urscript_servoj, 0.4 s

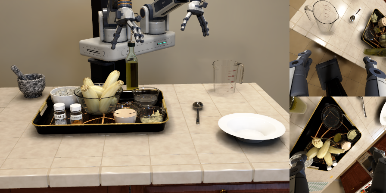R joints 37 111 100 -2 -89 -34, 509 -524 279, 28 -26 -92, 95 -1 30, 126, tips 0 -85 139, 12 84 141, -12 84 141. L joints -17 114 23 15 -93 94, 502 -34 271, 25 -35 -90, -32 -91 26, 126, tips 0 75 145, 12 -74 147, -12 -74 147. Torso joints 715. Camera 1576 -1547 576, -65 68 -34, 73 68 -1
servoj([0.6401, 1.9451, 0.100, -0.0398, -1.5506, -0.5934]) # right
rq_move(0) # right
set_thumb([0.000, -0.085, 0.139]) # right
set_index([0.012, 0.084, 0.141]) # right
set_middle([-0.012, 0.084, 0.141]) # right
servoj([-0.2926, 1.9826, 0.023, 0.2664, -1.6145, 1.6339]) # left
rq_move(0) # left
set_thumb([0.000, 0.075, 0.145]) # left
set_index([0.012, -0.074, 0.147]) # left
set_middle([-0.012, -0.074, 0.147]) # left
set_torso([0.715])

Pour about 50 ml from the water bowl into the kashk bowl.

servoj([0.5184, 1.8952, 0.087, -0.1814, -1.4194, 0.0973]) # right
set_index([0.012, 0.084, 0.140]) # right
set_middle([-0.012, 0.084, 0.140]) # right
